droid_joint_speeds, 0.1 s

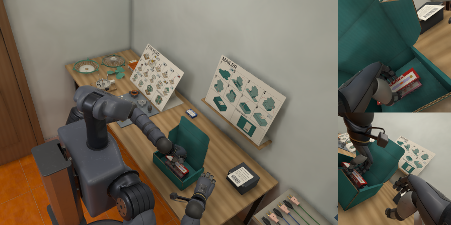R joints -14 46 -4 135 40 -33 5, 455 -188 118, 50 31 -81, 69 42 59, 57, tips 15 11 124, 21 83 125, 4 83 126, -12 83 122, -27 85 109. L joints 65 21 -87 114 29 -97 93, 469 6 57, -1 0 -100, -100 -9 1, 30, tips 15 -23 124, 21 -68 125, 4 -68 125, -13 -67 122, -27 -64 109. Torso joints 674. Base. Camera -190 -647 1211, 49 57 -66, 81 -58 9

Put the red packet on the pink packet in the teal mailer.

[0.02, 0.00, -0.01, -0.02, 0.01, 0.00, 0.00, 0.40, 0.000, 0.000, 0.000, 0.000, 0.000, 0.000, 0.000, 0.000, 0.000, 0.000, 0.000, 0.000, 0.000, 0.000, 0.000, -0.05, -0.01, -0.02, -0.07, -0.05, 0.07, -0.01, 0.84, 0.000, 0.000, 0.000, 0.000, 0.000, 0.000, 0.000, 0.000, 0.000, 0.000, 0.000, 0.000, 0.000, 0.000, 0.000, 0.000, 0.000, 0.000, 0.00]
